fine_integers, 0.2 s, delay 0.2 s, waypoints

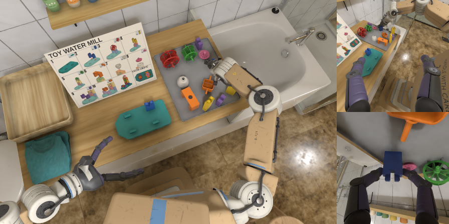R 605 -522 910, 55 -34 -77, 52 85 0, 38, tips 0 -28 145, 0 26 146. L 275 14 1215, 25 -82 -52, -89 -40 21, 126, tips 0 75 146, 0 -74 147. Base. Camera 141 -80 1880, 30 -12 -95, -37 -93 0
60456,-52202,90987,6609,23684,-2470,3763,0,-2807,14537,0,2616,14583,27516,1373,121454,19740,-11208,9235,12610,0,7457,14601,0,-7409,14653,0,0,0

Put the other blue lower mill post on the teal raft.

60448,-52214,90999,6443,23723,-2374,2189,0,514,13058,0,-2022,11999,27511,1433,121454,19731,-11205,9249,12610,0,7458,14600,0,-7410,14652,50,3,-7
